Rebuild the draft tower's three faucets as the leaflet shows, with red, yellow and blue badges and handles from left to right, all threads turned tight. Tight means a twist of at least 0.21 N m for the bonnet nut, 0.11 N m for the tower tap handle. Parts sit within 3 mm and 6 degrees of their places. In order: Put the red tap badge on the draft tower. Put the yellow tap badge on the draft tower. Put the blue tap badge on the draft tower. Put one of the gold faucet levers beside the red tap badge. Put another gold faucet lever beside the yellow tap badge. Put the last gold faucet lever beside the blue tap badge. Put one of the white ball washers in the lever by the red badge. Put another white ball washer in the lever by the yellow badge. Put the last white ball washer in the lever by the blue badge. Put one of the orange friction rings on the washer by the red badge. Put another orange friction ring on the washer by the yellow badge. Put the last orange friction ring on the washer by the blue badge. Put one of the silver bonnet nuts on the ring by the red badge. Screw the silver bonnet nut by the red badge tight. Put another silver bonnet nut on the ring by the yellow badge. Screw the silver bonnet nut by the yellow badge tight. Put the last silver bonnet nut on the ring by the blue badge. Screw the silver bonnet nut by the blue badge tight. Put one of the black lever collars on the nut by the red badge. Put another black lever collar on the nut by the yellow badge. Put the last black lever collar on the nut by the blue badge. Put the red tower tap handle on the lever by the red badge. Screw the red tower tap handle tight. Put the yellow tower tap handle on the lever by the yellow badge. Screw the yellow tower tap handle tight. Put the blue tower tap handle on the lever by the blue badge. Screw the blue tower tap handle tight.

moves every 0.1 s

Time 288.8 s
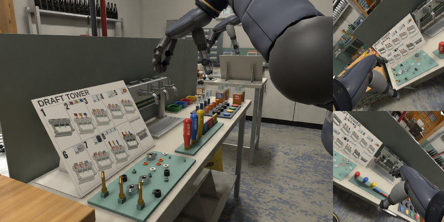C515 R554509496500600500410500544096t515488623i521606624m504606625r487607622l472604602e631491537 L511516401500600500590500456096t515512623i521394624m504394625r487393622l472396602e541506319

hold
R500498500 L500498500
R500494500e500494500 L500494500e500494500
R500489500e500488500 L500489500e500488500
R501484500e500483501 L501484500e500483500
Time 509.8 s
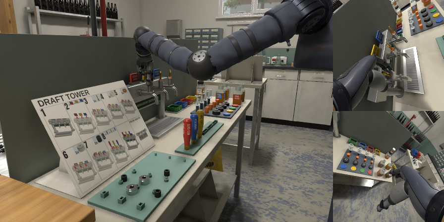C515 R659503616500600500435500576096t515488623i521606624m504606625r487607622l472604602e750479578 L481543528500600500502500400026t515473624i524432626m506432625r490459566l479461559e529518449

L500500500t502476492i498514496m499512496l501500497
L500500500500501500500t502475492i498515496m500512496r500500497
L500499500500507500500r500500497l501499498
L500500500500513500500t502474491l500500498
L500500500500516500500t502472489i497516495m500513495r500500497l500500498
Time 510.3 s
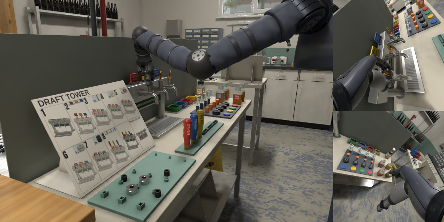C515 R659503616500600500435500576096t515488623i521606624m504606625r487607622l472604602e750479578 L481543528500600500492500400023t517472624i524433626m506434625r491460561l479460555e528517450

L501500500500517500500t501469487i497518494m500514494l500500498
L502500500500518500500t500467485i497520493m500515493r499499497l500499498
L502500500500518500500t497467486m500514494l500499498
L503500500500518499500i498521493
L503499500499518499500t493468486r500499498l500499499
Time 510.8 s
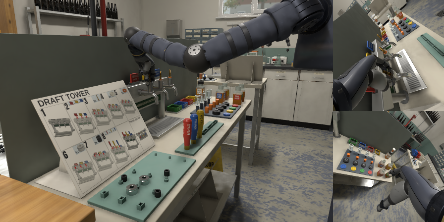C515 R659503616500600500435500576096t515488623i521606624m504606625r487607622l472604602e750479578 L480543529500600501462501407022t521471624i523431626m505437624r490459557l479460552e526513458

L504499500499518500500
L505499499499518500500
L505499498500518500500m501510495r500498499
L505499498500517499500
L506499498499512499500t495467486l500499500
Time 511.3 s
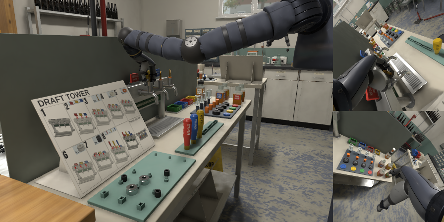C515 R658503616500600500435500576096t515488623i521606624m504606625r487607622l472604602e750479578 L480543530500600501437501423018t512469623i523432626m506440623r490457556l478459551e525506467

R502499498 L506499495t503470487i498522492m500508496
Lt510473489i498525491m499508497
L504498491t514480492i498520494m499509497
Lt514480492i498518494m499508497
Lt511492498i499510497m500502499r500501502l501501501
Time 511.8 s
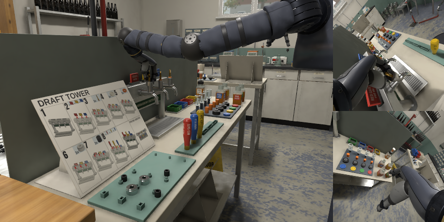C515 R659504617500600500435501576096t515488623i521606624m504606625r487607622l472604602e750479578 L481543531501600501433501426000t506452617i523439625m506443623r490456555l478458551e525505469

R500498496 Lt506514504i501495499m501491501r500502506l501502505
Lt503528506i501486500m501484502r500501506
Lt504532507i501486501m500484502r500501504
R501498496 Lt507536507r500500502l500500502
Lt511538506r500500502
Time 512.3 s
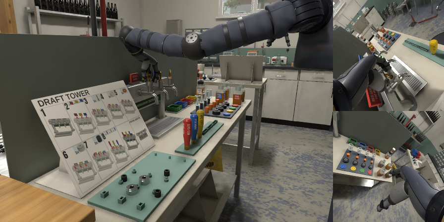C515 R659503617500600500435500576096t515488623i521606624m504606625r487607622l472604602e749479579 L482542529500600500433500426035t504475622i524425626m506425625r490458562l479460556e525504469

R499499497 Lt518521501l500500502
L499500501t507500501r500500502
R503501502 L502499504t501491501
L502499504t497489500r500501501l500501501
Lr500501501
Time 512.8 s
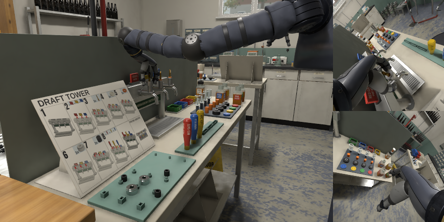C515 R659503616500600500435500576096t515488623i521606624m504606625r487607622l472604602e750479578 L482543529501600500433500426047t516486625i524424626m506424625r490458564l478460558e525505468

hold
Lr500501501l501500501
R499499500 L500499499
L500492500
L500485500
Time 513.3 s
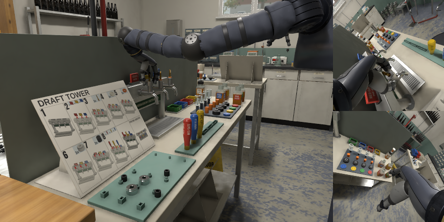C515 R659503616500600500435500576096t515488623i521606624m504606625r487607622l472604602e750479578 L481542529501600500433500426043t516482624i524424626m506424625r490460566l479461560e525504469

R500500500 L500480500
L500478499
L500478499
L500478498
L500476491500497500500
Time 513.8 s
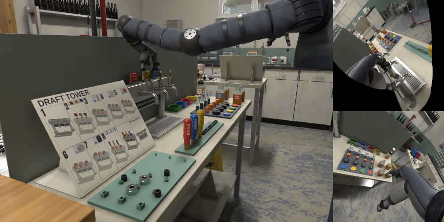C515 R659503616500600500435500576096t515488623i521606624m504606625r487607622l472604602e750479578 L481531528500600500433500426042t515482624i524424626m506424625r490460566l479461560e523500469

L500476481500494500500
L501487466500490500500e497510460
L501501453500486500500
L501512447500483500500
L501518448500481499500
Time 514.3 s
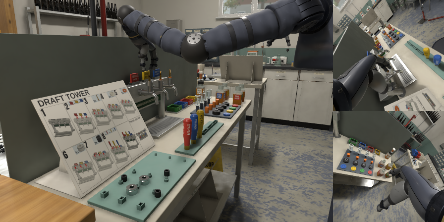C515 R659503616500600500435500576096t515488623i521606624m504606625r487607622l472604602e750479578 L482526513499600500447500415043t515482624i524424626m506424625r490460566l479461560e524507446

L501521450500479499500
L502523453500477499500
L502523456500477500500
L502523458500478500500e527511454
L501525458500477500500e531524467
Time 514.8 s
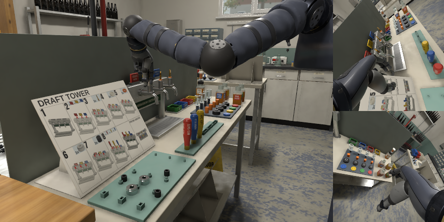C515 R659503616500600500435500576096t515488623i521606624m504606625r487607622l472604602e750479578 L482537487500600500485500401043t515482624i524424626m506424625r490460566l479461560e535512415

L501529456499475499500e535528471
L501530454499474499500
L501530454499473500500
L502530454499473500500
L502531454499474500500
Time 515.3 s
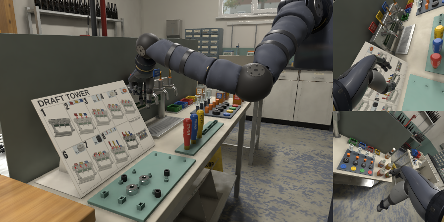C515 R659503616500600500435500576096t515488623i521606624m504606625r487607622l472604602e750479578 L483553461500600501537501407043t515482624i524424626m506424625r490460566l479461560e555526401

L501532455499474499500
L501533456499475499500
L501533457499477500500
L502533457499478500500
L502534458499479500500
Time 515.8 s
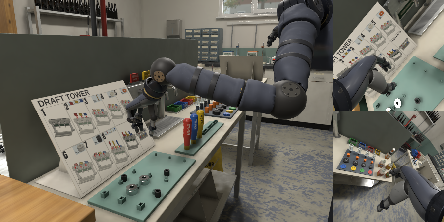C515 R659503616500600500435500576096t515488623i521606624m504606625r487607622l472604602e750479578 L483570437500600500574500432043t515482624i524424626m506424625r490460566l479461560e574535398

L501535459499481500500
L501534462500484500500
L501531466500487500500
L501526474499492500500
L501520483499496500500
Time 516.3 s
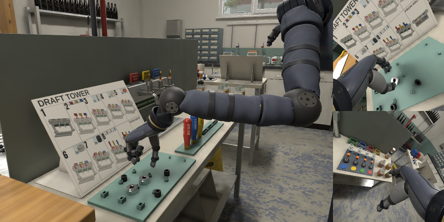C515 R659503616500600500435500576096t515488623i521606624m504606625r487607622l472604602e750479578 L484587418501600500589499454043t515482624i524424626m506424625r490460566l479461560e583540399

L500512492
hold
hold
hold
hold
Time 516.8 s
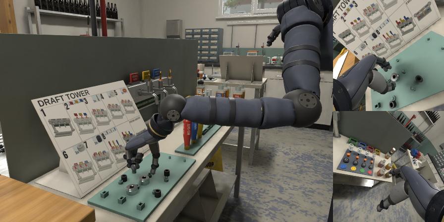C515 R659503616500600500435500576096t515488623i521606624m504606625r487607622l472604602e750479578 L484590416501600500589499455043t515482624i524424626m506424625r490460566l479461560e583541400

hold
hold
L500500501
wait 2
L500506500
L500512500500500501500
L500515500
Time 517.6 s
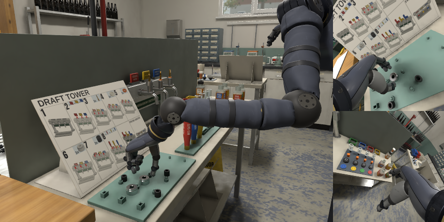C515 R659503616500600500435500576096t515488623i521606624m504606625r487607622l472604602e750479578 L484592417500600500589500455043t515482624i524424626m506424625r490460566l479461560e583541400

L500514500
L500511500
L500507500
L500503500
hold
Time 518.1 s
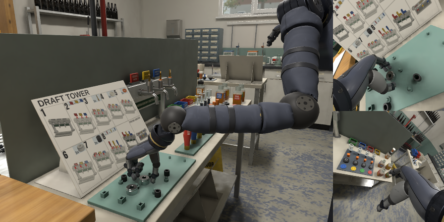C515 R659503616500600500435500576096t515488623i521606624m504606625r487607622l472604602e750479578 L484597417500600500589500455043t515482624i524424626m506424625r490460566l479461560e583543402

hold
Lt500497500i500505500m500504500
Lt500496500i500506500m500505500
Li500506500m500505500
Lt499496500i500506500m500505500
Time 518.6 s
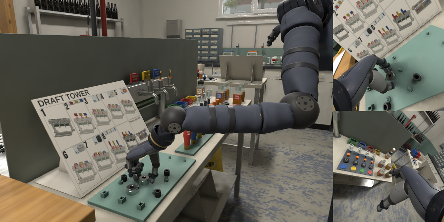C515 R659503616500600500435500576096t515488623i521606624m504606625r487607622l472604602e750479578 L484597417500600500589500455034t516478624i524430626m506429625r490460566l479461560e583543402

Li500506500m500505500
Lt500497500i500506500m500505500
Lt500496500i499507499m500505500
Lt500501500i499501499m500502500
Lt501495499i499503499m500501499l500500499
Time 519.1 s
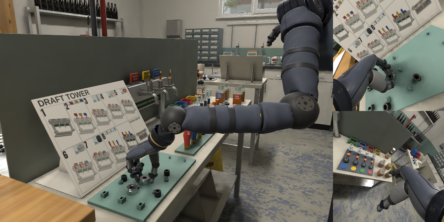C515 R659503616500600500435500576096t515488623i521606624m504606625r487607622l472604602e750479578 L484597417500600500589500455027t515477624i524436626m506435626r490460566l479461560e583543402

Lt501489497i499506498m500503498r500500497l500500497
Lt502484497i499508498m500505498
Lt501486497r500500497l501500497
Li499508498m500506498r500500497l501499498
Li499509498r500500497l501499498
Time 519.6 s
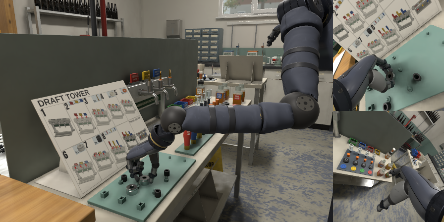C515 R659503616500600500435500576096t515488623i521606624m504606625r487607622l472604602e750479578 L484597417500600500589500455024t515475624i524436626m506435625r490460562l479460556e583543402

Lr500500497l500500498
hold
L500496500r500499497l500500498
L500492500
L500489500
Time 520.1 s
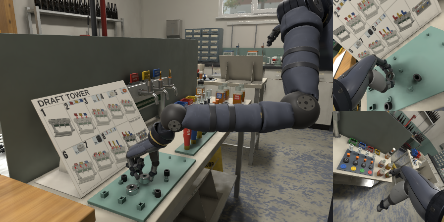C515 R659503616500600500435500576096t515488623i521606624m504606625r487607622l472604602e750479578 L484595417500600500589500455024t515475624i525437626m506435625r491459558l479460553e583542401

L500488501500499500500r499499499l500499499
L500483505
L500477510
L501470520500498500500t502486497r500499499l500499499
L502466529500497500500
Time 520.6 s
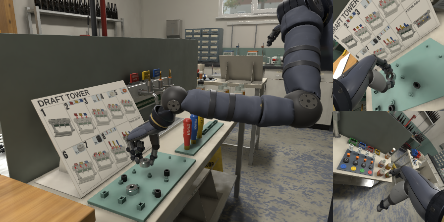C515 R659503616500600500435500576096t515488623i521606624m504606625r487607622l472604602e750479578 L484583423500600500591500458024t515475624i525437626m506435625r490458557l478458551e583541400

L503464536500496500500
L503464540500495500500
L503465542500494500500
L503467543501494499500e483505515
L502468544501494499500
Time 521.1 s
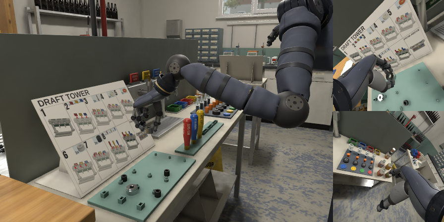C515 R659503616500600500435500576096t515488623i521606624m504606625r487607622l472604602e750479578 L486565445500600500594500467024t515475624i525437626m506435625r490458556l478458551e578543404

L502469545500494500500
L503470546500493500500
L504471546500493500500
L503472547500493500500
L503473547500493500500
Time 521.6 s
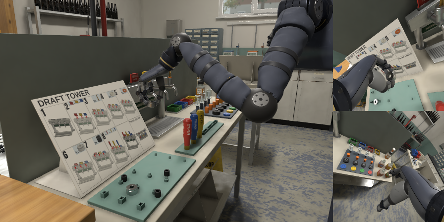C515 R659503616500600500435500576096t515488623i521606624m504606625r487607622l472604602e750479578 L487551467499600500598501478024t515475624i525437626m506435625r490458556l478458551e563542415

L503474547500493499500
L503474548501493499500
L503475549501493500500
L504477549500493500500
L504478550500493500500
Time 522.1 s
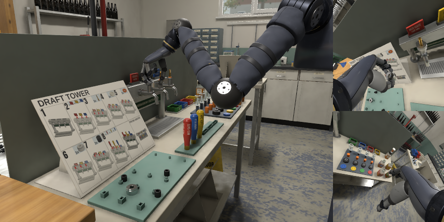C515 R659503616500600500435500576096t515488623i521606624m504606625r487607622l472604602e750479578 L489536495500600500600500493024t515475624i525437626m506435625r490458556l478458551e546538436

L503478550500493500500
L504480550501493500500e482485549
L504482551501494500500e472467529
L504485551500495500500e465452517
L503487549500494500500e470451521
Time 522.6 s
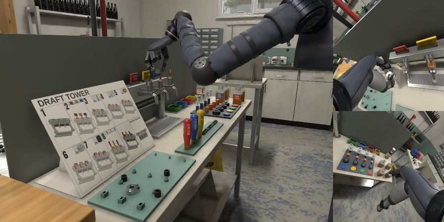C515 R659503616500600500435500576096t515488623i521606624m504606625r487607622l472604602e750479578 L491527523499600499600501505024t515475624i525437626m506435625r490458556l478458551e532524456

L503490550501494500500e484464535
L503493552501495500500e497478545
L504499551501497499500e505487547
L504503546501497500500e509491542
L503506534
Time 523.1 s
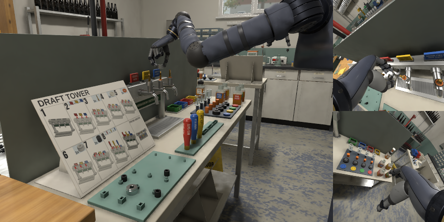C515 R659503616500600500435500576096t515488623i521606624m504606625r487607622l472604602e750479578 L493525548500600499599500514024t515475624i525437626m506435625r490458556l478458551e530511478

L502506522
L501504511
hold
L500500500
hold
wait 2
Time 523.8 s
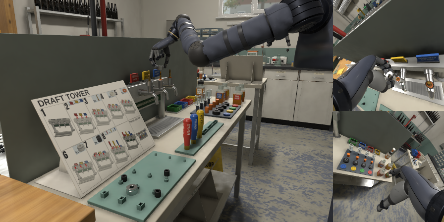C515 R659503616500600500435500576096t515488623i521606624m504606625r487607622l472604602e750479578 L493527553500600500599500514024t515475624i525437626m506435625r490458556l478458551e532511483

L500504499
L500507498
L500507499
L500507500
L500509500
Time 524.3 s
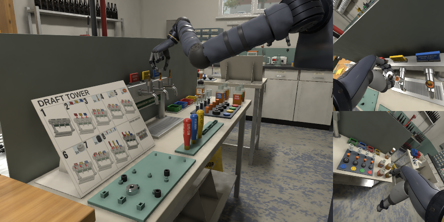C515 R659503616500600500435500576096t515488623i521606624m504606625r487607622l472604602e750479578 L493530552500600500599500514024t515475624i525437626m506435625r490458556l478458551e533513482

L500511499
L500514499
L500516500
L500516500
L500515500
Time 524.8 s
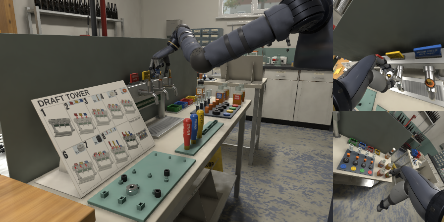C515 R659503616500600500435500576096t515488623i521606624m504606625r487607622l472604602e750479578 L493538552500600500599500514024t515475624i525437626m506435625r490458556l478458551e534516481

L500512500
L500508500
hold
hold
hold
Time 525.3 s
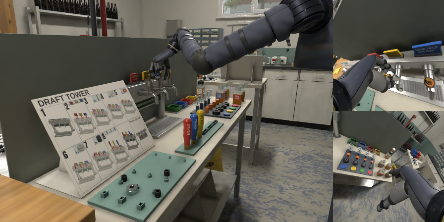C515 R659503616500600500435500576096t515488623i521606624m504606625r487607622l472604602e750479578 L493541552499600500599501514024t515475624i525437626m506435625r490458556l478458551e534518480

L500501500500513500500t502484496i498509497r500499499
L500501500500528500500
L500501499500541500500t502483495e488501463
L500502499500548499500i498510497m500506498
L500501500500552499500
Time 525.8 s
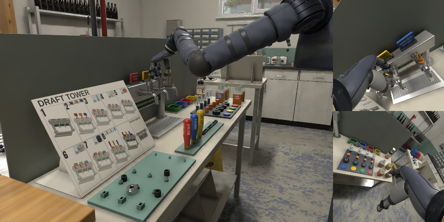C515 R659503616500600500435500576096t515488623i521606624m504606625r487607622l472604602e750479578 L493541552500600500588500452024t516474624i524436626m506435625r490457556l478458551e530518467

L500501500501553499500
L500501500501553500500
L500501500501553500500
L500501500501552499500
L500501500500551499500
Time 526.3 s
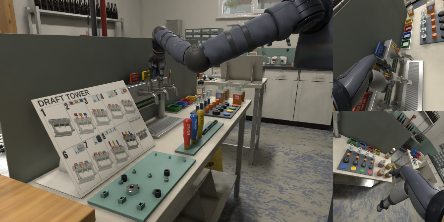C515 R659503616500600500435500576096t515488623i521606624m504606625r487607622l472604602e750479578 L494541552501600500511500401024t516474624i524436626m506435625r490457556l478458551e527514459

L500501500500551500500
L500501500501551500500
L501501500501546499500t500484496
L501501500500537499500t500487497i499508498m500505499
L501501500500523500500t500495499i500503499m500502499
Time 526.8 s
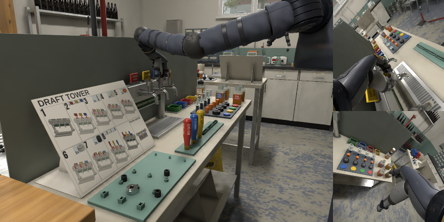C515 R659503616500600500435500576096t515488623i521606624m504606625r487607622l472604602e750479578 L494541552501600500437501422024t516475624i524436626m506435625r490457556l478458551e527504477

Lt501500500i500499500m500499500
L500501500499498500500t500501500i500497500m500498500
L500501500499489500500t500502500i500496500m500496500
L499501500500474500500t500503500i500496500m500496500
L499500500500460500500t500505500i499492500m500494500r500501502l500500502
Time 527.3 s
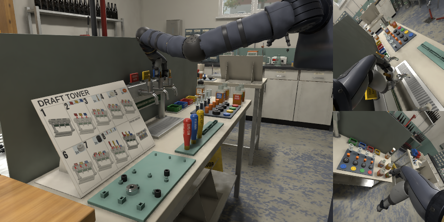C515 R659503616500600500435500576096t515488623i521606624m504606625r487607622l472604602e750479578 L494542553501600500456500410033t516479624i524431626m506431625r490457556l478458551e527506474

L500500499500452500500i499494500r500502506l501502505
L501499500500449500500t499501500r500501504l500501503e506526468
L500499500500447500500t499499500r500501507l500502505e511528482
L499500501500447500500l500501504
L499500501500446501500t500499500l501501503
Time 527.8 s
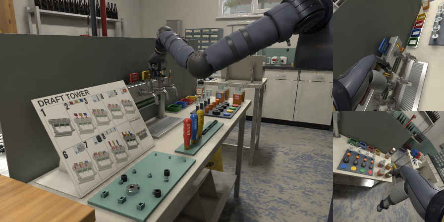C515 R659503616500600500435500576096t515488623i521606624m504606625r487607622l472604602e750479578 L493542552501600500547500412039t515481624i523426626m506427625r490460565l478461558e529519460

L500501500500446501500r500500502
L500501499500445500500t500495500i500506499m500504500l500500501
L500500499499444500500l500500501
L499499500499447500500t500496500i500505500m500504500
L500500501499453500500t500501500i500504500m500504500
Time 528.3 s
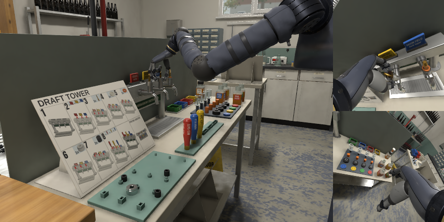C515 R659503616500600500435500576096t515488623i521606624m504606625r487607622l472604602e750479578 L493542552500600502598500482031t515477624i523432625m506431625r490460566l479461559e535523473

L501501501498466500500i500504500m500504500
L501500500498483500500i500504500m500504500
L500500499499501500500t500499500i500499500m501500500
L500500499499519500500t501492499i500502499m500502499r500500499l500500499
L500501499499534500500t501486497i499505498m500505498r500500497l501500497
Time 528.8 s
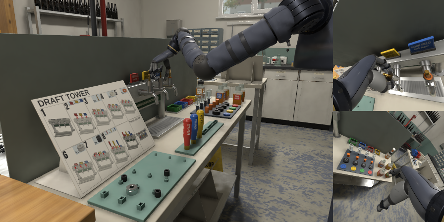C515 R659503616500600500435500576096t515488623i521606624m504606625r487607622l472604602e750479578 L493542552500600500600500501028t515477624i524434625m506434625r490460566l479461559e536522479

L500501499500545500500t501483496i499508498m500507497
L500500500500550499500r500500497l501499497e487497460
L500500500500552499500i499508498m500508497r500500497
L500500500501553499500t499485496r500500497l500500498
L500500500501553499500r500500497l500500498
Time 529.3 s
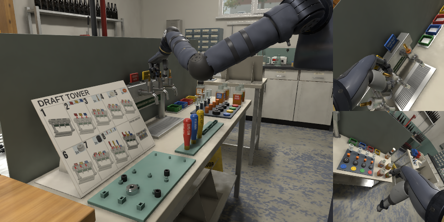C515 R659503616500600500435500576096t515488623i521606624m504606625r487607622l472604602e750479578 L494542553501600500555500417024t516475624i524436625m506435624r490460561l479460555e531520461

L500500500501553500500r500500497l500500498
L500500500501553500500
L500500500501553499500r500499498l500499498
L500500500500553499500
L500500500501549499500
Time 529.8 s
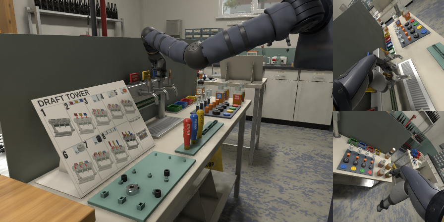C515 R659503616500600500435500576096t515488623i521606624m504606625r487607622l472604602e750479578 L494542552501600500464500407024t516475624i524436625m506435624r491459557l479459552e527512468

L500500500501542499500r499499499l500499499
L501499500500529500500t499492498i499504499m500504499
L501499501500515500500t499500500i500501500m500501500r500500501l500500501
L500500501500496500500t500501500i500498500m500498500r501501501l500501501
L499500500500474500500t500502500i500497500m500497500
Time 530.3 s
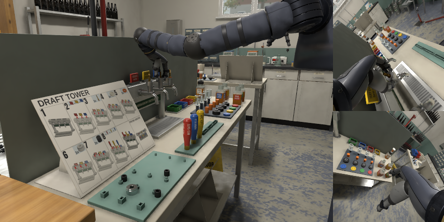C515 R659503616500600500435500576096t515488623i521606624m504606625r487607622l472604602e750479578 L494542553501600500442500419028t516477624i524434625m506434625r491459558l478459552e528504479

L499500499500460500500t500502500i500496500m500495500
L500500499500453500500t500503500i500496500m500496500
L500500500500449500500t500501500i500496500m500496500r500500502l501500501
L501500501500447500500i500496500m500497500r500502503l500500503e509524478
L501500501500447500500t499500500r499500505l500501503
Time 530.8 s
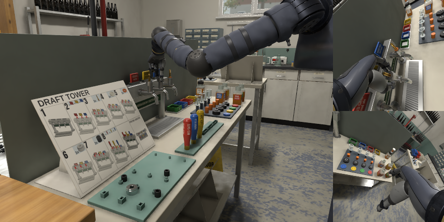C515 R659503616500600500435500576096t515488623i521606624m504606625r487607622l472604602e750479578 L493542552500600500518500402036t516479624i524429625m506428625r491460560l478459553e529518461

L500500501500446500500r499500504
L499500500500445500500t499496500i500502500m500502500r499499505l501501505
L500500500500444500500t500495500i500504500m500504500
L500500500500444500500t500495500r500500502
L500499500499444500500t500501500i500504500m500504500
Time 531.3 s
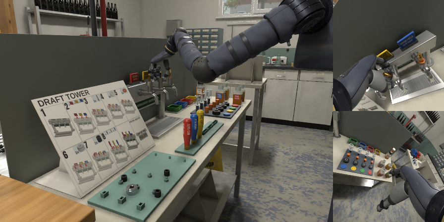C515 R659503616500600500435500576096t515488623i521606624m504606625r487607622l472604602e750479578 L493542552500600502596500472031t514477624i524431625m506431625r490460566l479461560e534524469

L500500500499446500500i500504501m500504501
L501500501498464500500m500504501
L501500500498486500500i500505500m500504500
Li500507499m500500499
Li500507499m500500499
